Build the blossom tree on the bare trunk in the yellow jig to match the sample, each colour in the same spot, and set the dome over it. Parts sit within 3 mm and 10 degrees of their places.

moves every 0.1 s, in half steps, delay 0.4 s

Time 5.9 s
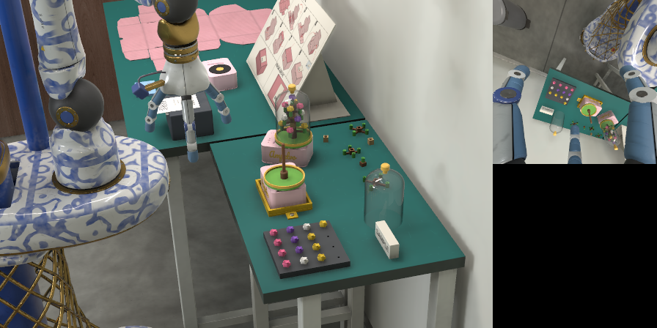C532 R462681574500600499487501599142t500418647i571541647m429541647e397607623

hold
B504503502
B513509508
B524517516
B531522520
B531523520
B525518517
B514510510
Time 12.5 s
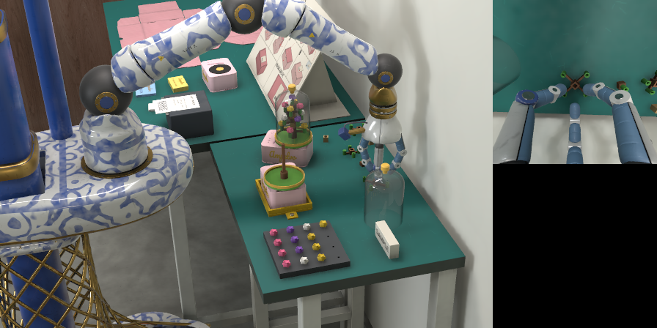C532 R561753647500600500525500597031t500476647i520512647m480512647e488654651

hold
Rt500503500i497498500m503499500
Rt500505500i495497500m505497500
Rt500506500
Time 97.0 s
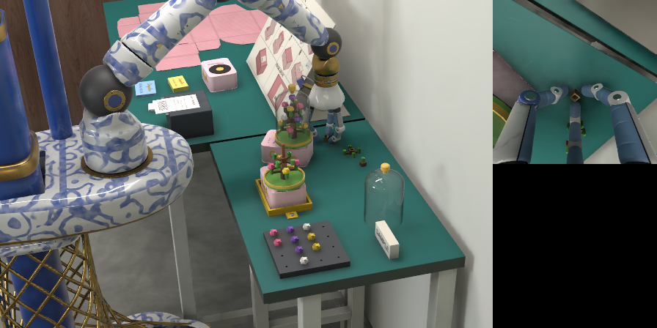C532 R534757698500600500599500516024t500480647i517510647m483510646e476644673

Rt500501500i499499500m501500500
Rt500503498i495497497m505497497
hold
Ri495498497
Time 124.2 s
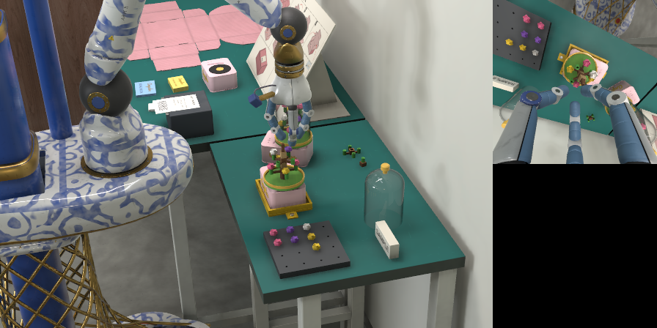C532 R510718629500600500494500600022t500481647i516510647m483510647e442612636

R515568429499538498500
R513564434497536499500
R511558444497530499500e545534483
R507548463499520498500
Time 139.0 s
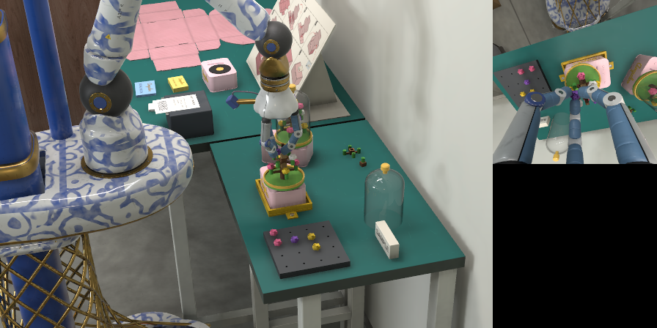C532 R503724628500600500554500584012t500486647i512507647m488507647e439611637

R498510501
R498512501
R498512501
R500510500
R500510500
R500510500t500502499i497499499m502498499
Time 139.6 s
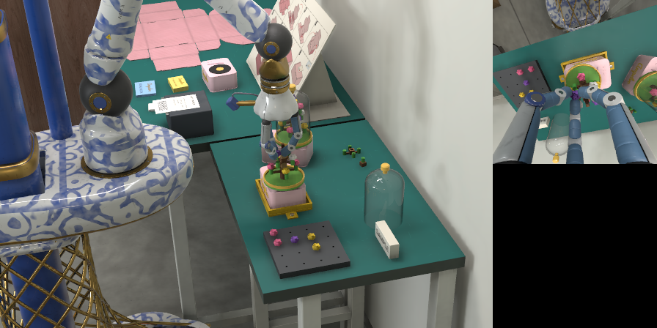C532 R502725628500600500554500584012t500486647i512507647m488507647e440611637

Rt500501500i499500500m501500500
Rt500499500i501500500m499500500
Rt500498500i502501500m499501500
Rt500497500i502501500m498501500
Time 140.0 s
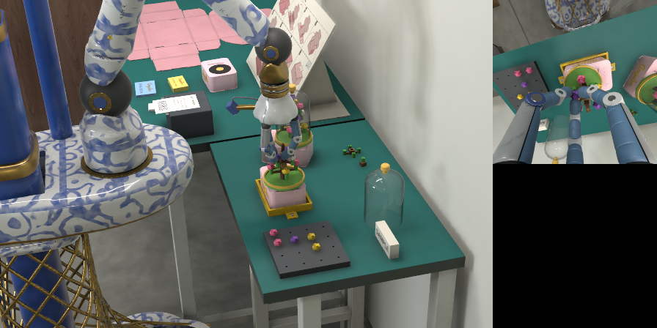C532 R502727628500600500554500584012t500486647i512507647m488507647e442611637

Ri502501500
Rm498501500
hold
hold
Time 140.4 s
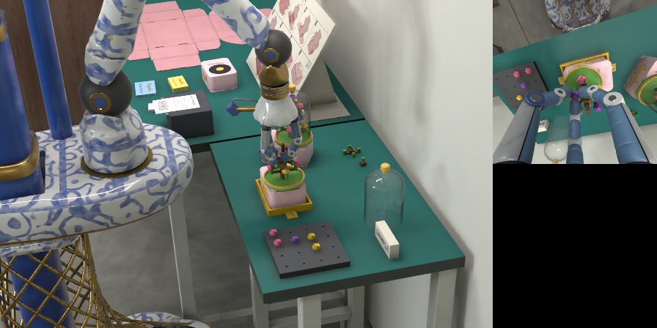C532 R502728628500600500554500584015t500484647i513508647m487508647e442612637

hold
hold
hold
hold
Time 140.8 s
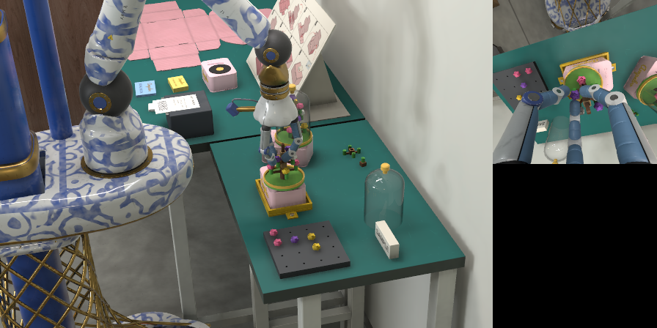C532 R502728628500600500554500584019t500482647i515508647m485509647e442612637

R500480500
R503460501t500498500i502501500m498501500
R509452509500504500500t500494500i505503500m495503500
R519458522500506500500
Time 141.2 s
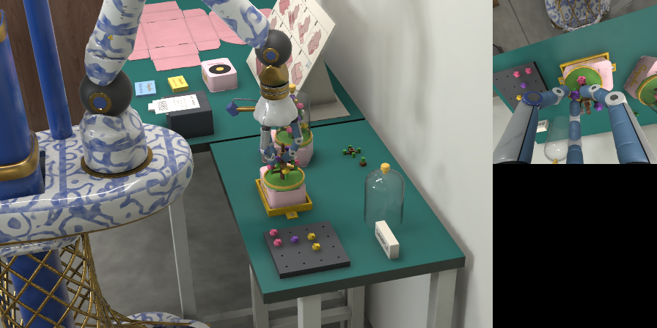C532 R502728628500600500554500584019t500482647i515508647m485509647e442612637

R537472542500512500500
R556486562501520502500
R569500576501524502500
R575510584500526500500e564526534
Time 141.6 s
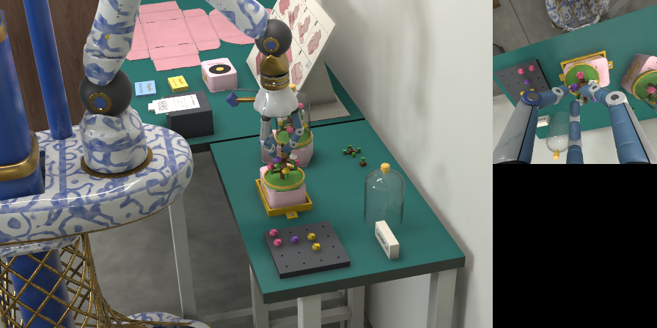C532 R504720629500600500556500583025t500479647i518510647m482510647e438610638

R576514586499528498500
R576518586499528498500
R574528582502526499500
R573538581502526499500
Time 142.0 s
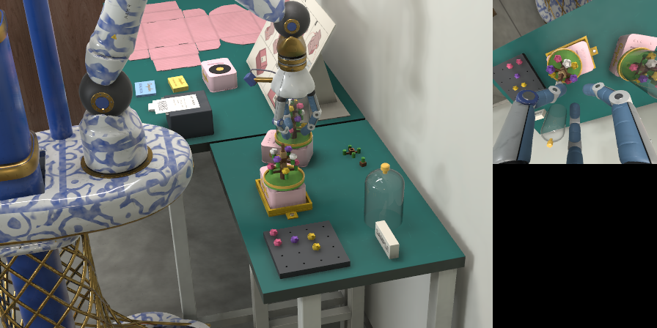C532 R514718640499600500565500576031t500476647i520511647m480512647e445613641

R570546578501526497500
R568552574499524498500
R559556565501520497500
R550562554501518497500
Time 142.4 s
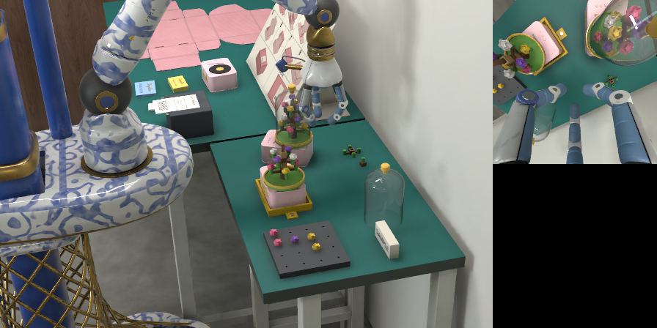C532 R530722658499600500579501562031t500476647i520511647m480512647e459621649

R537572540501514497500
R527578529501508497500
R517564517501504497500
R507544506
